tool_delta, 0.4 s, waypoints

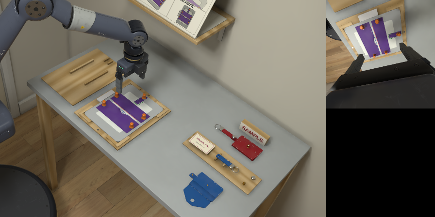R 20 1065 1117, 0 100 1, 68 -1 74, 106. Base. Camera 1212, 9 73 68, 99 -13 0

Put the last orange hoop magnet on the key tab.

R500481490501500500504 B500500500
